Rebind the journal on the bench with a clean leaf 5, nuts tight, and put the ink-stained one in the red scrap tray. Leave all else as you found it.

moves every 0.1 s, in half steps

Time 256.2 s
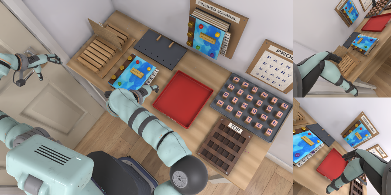C568 R473703328500600500569500573081t513490603i518589604m503590605e506646255 L377691359500600500431500427080t513510603i518411604m503411605e304689321

R501496496 L499496496
R499490496e492486498 L499490496e497488495
R497472495e480460492 L497474495e492464487
R497456495503500499500e473442485 L496458492503500499500e488444484
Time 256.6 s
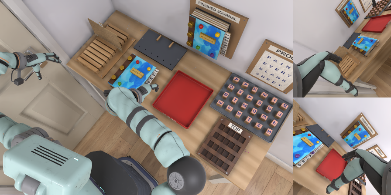C568 R473699328500600500569500573081t513490603i518589604m503590605e504642254 L376687359500600500431500427080t513510603i518411604m503411605e303686320

R498450493e475438486 L498450493e490438486
R499452496e476444490 L499452496e494438494
R503464499e480452496 L503462499e495446496
R504484501499500502500e485466500 L506480502e496462499
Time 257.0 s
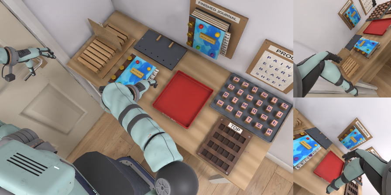C568 R472690328500600501569499573081t513490603i518589604m503590605e499629251 L376678359501600501431501427080t513510603i518411604m503410605e301672317

R504498501e491486501 L506494502499500502500
hold
R503496499500500500500
R501492496
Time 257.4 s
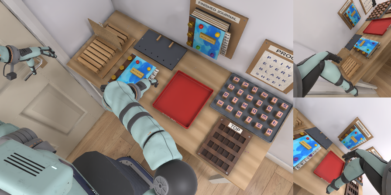C568 R473691329500600500569500573081t513490603i518589604m503590605e498627251 L377679359500600500431500427080t513510603i518411604m503411605e302670318

hold
B503499503
B513494513
B528488527
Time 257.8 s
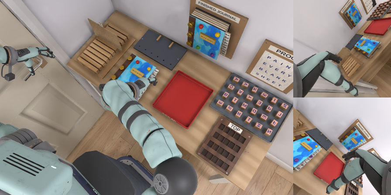C568 R472690331501600501567499575081t513490603i518589604m503590605e500627253 L375678359500600501433501425080t513510603i518411604m503411605e303670317

B540484538
B545482543
B543482541
B535485533
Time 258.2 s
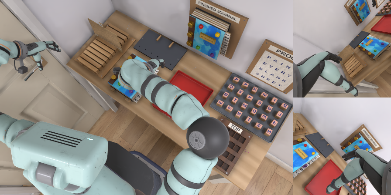C568 R482691350499600500557501582081t513490603i518589604m503590605e515627273 L382679366499600500443499418080t513510603i518411604m503411605e311670313

B521491521
L481494486
hold
L492496491501500498500
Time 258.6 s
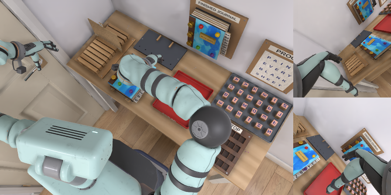C568 R479690351500600501555499584081t513490603i518589604m503590605e518626279 L379678364500600501445501416080t513510603i518411604m503411605e313671310

hold
hold
hold
L501496498
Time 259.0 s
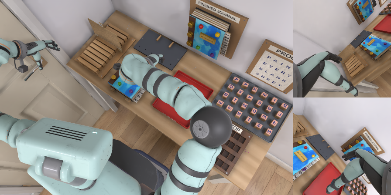C568 R481691352500600500555500584081t513490603i518589604m503590605e518627279 L381678366500600500445500416080t513510603i518411604m503411605e313670311

hold
hold
R497496495
hold
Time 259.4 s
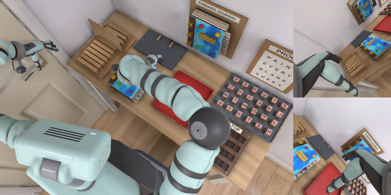C568 R480690351500600500555500584081t513490603i518589604m503590605e518627279 L380678365500600500445500416080t513510603i518411604m503411605e313671311

hold
Li501500500m501500500
R501496496 Li502500500
Lm502500500
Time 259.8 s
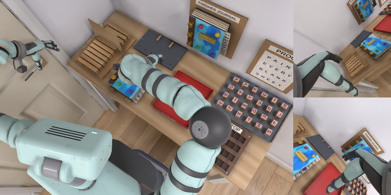C568 R480690352500600500555500584081t513490603i518589604m503590605e518627279 L380678365500600500445500416080t513510603i519411604m504411605e313671311

hold
hold
hold
hold
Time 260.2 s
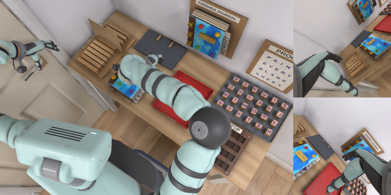C568 R480690352500600500555500584081t513490603i518589604m503590605e518627279 L380678365500600500445500416080t513510603i520411604m506411605e313671311

hold
hold
Ri501500500m501500500
Ri502500500
Rm502500500
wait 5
L501500498500502500500
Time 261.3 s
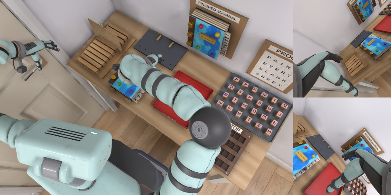C568 R480690352500600500555500584081t513490603i520589604m506590605e518627279 L380678365500600500445500416080t513510603i520411604m506411605e313671311

L500506500497506501500
L499514502496512501500e503518511
L500524506494518500500e505530518
L501532509491524501500e506532521
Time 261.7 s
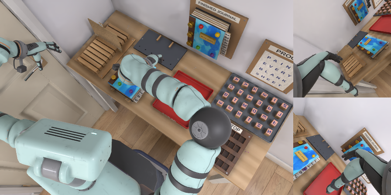C568 R480690352500600500555500584081t513490603i520589604m506590605e518627279 L380682367500600497438497422080t513510603i520411604m506411605e314674313

L505540510491530501500e507538523
L513546512492536500500e513540531
L519550512492544500500e516542536
Re499502502 L528556511492550498500e522546543
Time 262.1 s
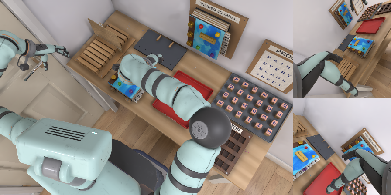C568 R480690352500600500555500584081t513490603i520589604m506590605e518627279 L382693370497599490419492442080t513510603i520411604m506411605e316683319

L538558512493554496500e527546546
L547558511495560496500e536544553
L554562509497564495500e543542557
L563558505498568493500e547534559
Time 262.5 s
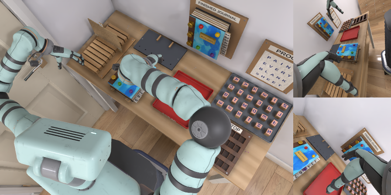C568 R480690352500600500555500584081t513490603i520589604m506590605e518627279 L392707373495599487401493485080t513510603i520411604m506411605e324692331

L568554503500570492500
L571548499503570490500
L571544495505568491500e559512558
L567538494505566491500e557500553
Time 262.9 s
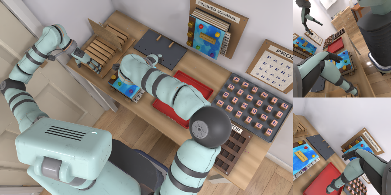C568 R480690352500600500555500584081t513490603i520589604m506590605e518627279 L407719374495599491407499538080t513510603i520411604m506411605e336696345

L561532492505562491500e558494550
L555526492507556492500e555490545
L549520492506550494500e551486539
L540516494504546495500e546484533
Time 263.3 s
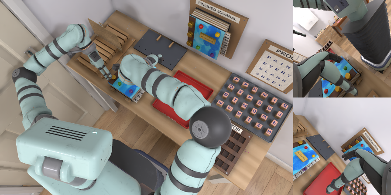C568 R480690352500600500555500584081t513490603i520589604m506590605e518627279 L420726373497600496433501574080t513510603i520411604m506411605e348694355

L530512497504538495500e538484525
L522508496506530495500e530486518
L516504497505524497500e523488514
L509502497503516499500e519490512
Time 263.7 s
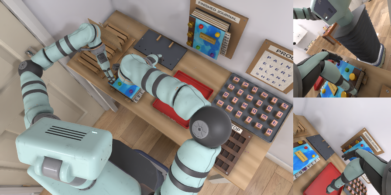C568 R480690352500600500555500584081t513490603i520589604m506590605e518627279 L425729373500600500454500589080t513510603i520411604m506411605e355690359

L507500498500508500500e514492509
L503498497500504500500
hold
hold
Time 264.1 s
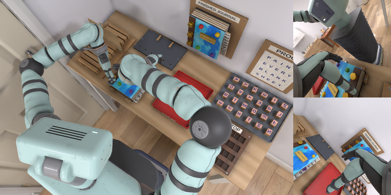C568 R480690352500600500555500584081t513490603i520589604m506590605e518627279 L426729373500600500458500591080t513510603i520411604m506411605e356689360

hold
hold
hold
L501494496
L502494494
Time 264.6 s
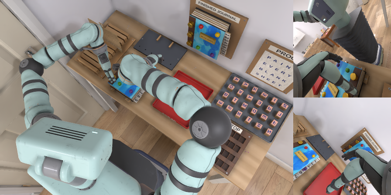C568 R480690352500600500555500584081t513490603i520589604m506590605e518627279 L426729373500600500458500591080t513510603i520411604m506411605e356689360

hold
hold
hold
R511504485500514506500t500505501i500492501m500494500 L501500498t500495501i500508501m500506500
R521510473500528513500t500511501i500486501m500489500 L501502498t500489501i500514501m500511500
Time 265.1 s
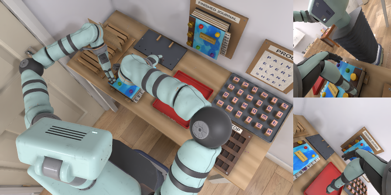C568 R481691351498600500558501581081t513491604i520587605m506588605e519627279 L426729373500600500458500591080t513509604i520413605m506412605e356689360

R524512470501532517500t500511501i500486501m500488500 L501504496t500489501i500514501m500512500
R524512470501532517500t500512500i500489500m500488500 L501504496t500488500i500511500m500512500
R524514470500532515500t500511500i500489500m500488500 L499504496t500489500i500511500m500512500
R522514469500532515500t500512500i500490500m500488500 L499504497t500488500i500511500m500512500
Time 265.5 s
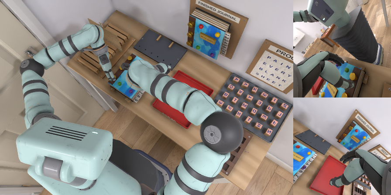C568 R486694345486599503576509565054t513505605i520570606m505573605e524628276 L426731373500600500457500591053t513495605i520430606m506427605e356690360

R522512469499532516500t500512500i500489500m500488500 L499504497t500488500i500511500m500512500
R522512469499532516500t500511500i500489500m500488500 L501506498t500489500i500505500m500505500
R524514470500532515500t500510500i500494500m500495500 L501506496t500497500i500504500m500505500
R524512470500532515500t500503500i500496500m500495500 L501504496t500497500m500504500
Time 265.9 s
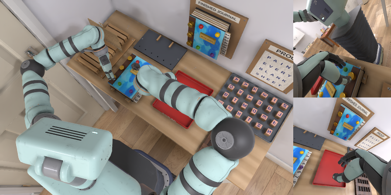C568 R491698339475597507588519544028t513518605i520558606m505559605e531630273 L426732373500600500457500590032t513483605i520439606m505437605e356691360

R523512467499532516500t500504500m500496500 L501504498t500498499i500503499m500502499
R522512469499532516500t500503499i500496499m500497499 L501504498t501487497i500507498m500506498
R522514469500532515500t501513497i499493498m500494498 L499504496502498501500t500499500i500501500m500501500
R522514469500532515500t500502500i500499500m500499500 L499504496t500493499i500503500m500504500
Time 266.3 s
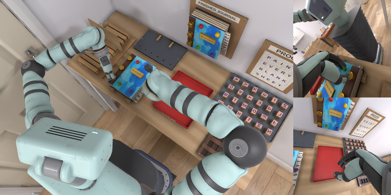C568 R495701334467593513592530524021t513522604i520555605m505556605e537634269 L426734373500600500457500590021t513477603i520444604m505442604e356692360

R522514469501532517500t501508498i500497499m500496499 L501504498t499504501i500496501m500498501
R522512469501532517500t499496501i501504501m500502501 L501504498
R523514467500532515500 L501502496
R523514467500532515500
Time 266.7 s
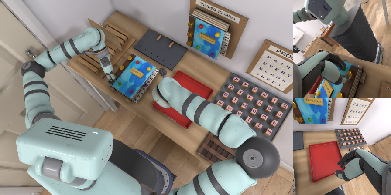C568 R500705327459588524591542498016t513526604i520555605m505555605e544638263 L426736373500600500457500590025t512479604i520441605m505441605e356693360

R522514469499532516500i500501500
R522512469499530516500
R522512469500532515500
R520514469500532515500
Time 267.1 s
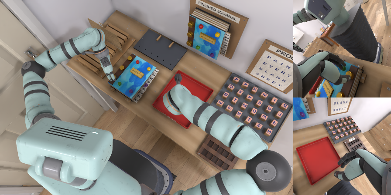C568 R505708321456583535582553477019t513524604i520555605m505556605e550642256 L426736373500600500457500590026t512480604i520441605m505441605e356693360

R520514469499532516500
R520514469499532516500
R520514469500530515500
R520514469500530515500
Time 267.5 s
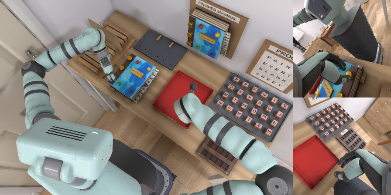C568 R510712315456578545567562458020t512524604i520555605m505556605e555647248 L426736373500600500457500590026t512480604i520441605m505441605e356693359

R520514471502532515500
R520514471501532517500
R518514468499532516500
R518512470500530515500
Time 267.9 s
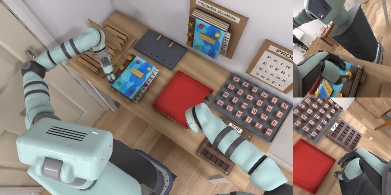C568 R514715309459572556546569444020t512524604i520555605m505556605e559651238 L426736373500600500457500590026t512480604i520441605m505441605e356693359

R510506482500518508500
R504500493
hold
hold
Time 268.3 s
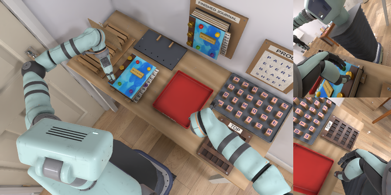C568 R516716307461571559539571441020t512524604i520555605m505556605e560653234 L427736373500600500457500590026t512480604i520441605m505441605e356693360

hold
hold
R499496497
R499494496
hold
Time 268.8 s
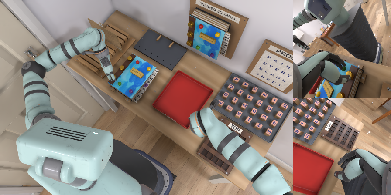C568 R516716307461571559539571441020t512524604i520555605m505556605e560652234 L427736373500600500457500590026t512480604i520441605m505441605e356693360

hold
hold
L504522501499502497500
L507544504t500498500i500503500m500502500
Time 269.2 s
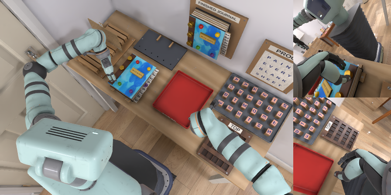C568 R516716307461571559539571441020t512524604i520555605m505556605e560652234 L427739373501600500457501591026t512480604i520441605m505441605e357695359

L505532504500502500500t500495500i500505500m500505500
Li500505500
Lt500496500i500505500m500505500
Lt500501500m499500500
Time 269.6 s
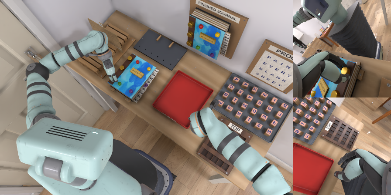C568 R516716307461571559539571441020t512524604i520555605m505556605e560652234 L428742374500600500458500591019t513477605i520446606m505445606e358697359

Lt502484495i499508497m499507497
Lt504468486i498515494m499515493
Lt505463481i497518492m500517491
L501496498500492500500t503470487i498514495m500513494
L501496496500454500500t503468484i497516494m499516493
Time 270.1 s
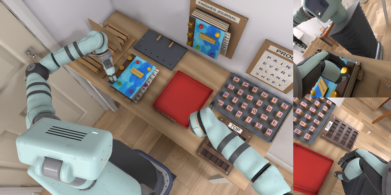C568 R516716307461571559539570441020t512524604i520555605m505556605e560652234 L427742374500600500456500590015t513475604i520447605m506446605e358697359

L501496496500412500500
L499496497500394500500t504469485i498515494m499515493
L498496499502392501500t506469485
L500498500502392501500t507468484i498516494m500517492
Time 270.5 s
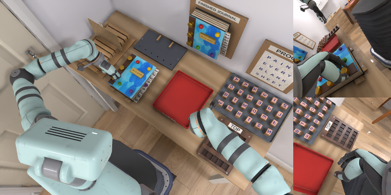C568 R516716307461571559539571441020t512524604i520555605m505556605e560652234 L427742373499600500407499536014t510474603i521448605m504445605e343693351

L500498500502392501500t508465481i496518492m500520490e455456471
R500498500 L498498499501392498500t508462477i495519491m500521488
L499498497501396498500
L501498498500396500500
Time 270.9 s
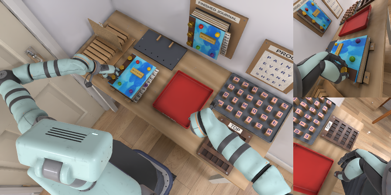C568 R516716307461571559539571441020t512524604i520555605m505556605e560652234 L427742373499600500409499458012t512472603i523449604m502446605e336686346

L500498500500392500500t507464478m502521488
L500496500500390500500
L500496500500390500500
L498496499499390502500t505464478i493520490
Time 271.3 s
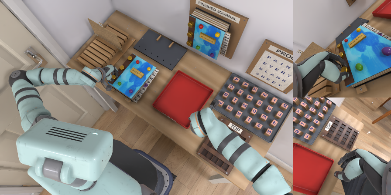C568 R516716307461571559539571441020t512524604i520555605m505556605e560652234 L428742373500600499471499404012t514472603i524449605m503446605e345697352

L498496499501396503500
L499496502503434503500
L497494501
hold
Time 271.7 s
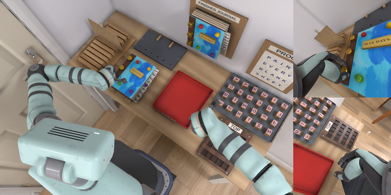C568 R517716307461571559539571441020t512524604i520555605m505556605e560652234 L428742373499600501521501402013t514472603i522448605m503446605e358699359

hold
Lt503469484i495518492m501518490
Lt501487496i498507498m501507497
Lt500501500i501500500m501499500
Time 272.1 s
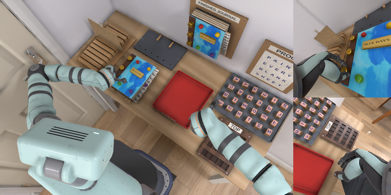C568 R516716307461571559539571441020t512524604i520555605m505556605e560652234 L428742373499600500520501402012t515473603i521447605m500449604e359699359

Lt499501500i501499500m503496501
Lt499501500i500498500m501496501
Lt498501499i500498499m500497500
Lt498504499i499496499m500495500
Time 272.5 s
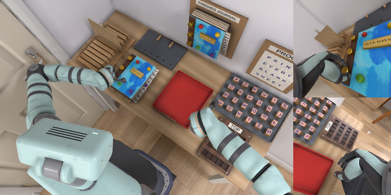C568 R516716307461571559539571441020t512524604i520555605m505556605e560652234 L428742373499600500520500402019t516477604i523445605m502444605e358699359

Lt497505500i499495500m501497500
Li498497501m502499501
Lt499502501
Lm502500500
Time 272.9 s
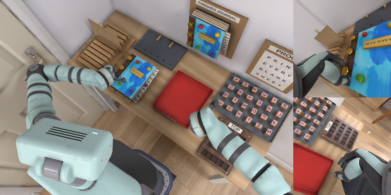C568 R516716307461571559539571441020t512524604i520555605m505556605e560652234 L427742374499600500520500402027t513481604i521440605m504441606e358699359

hold
hold
L501498498500514500500
L501498498500530500500e474520481
L499496497501536498500
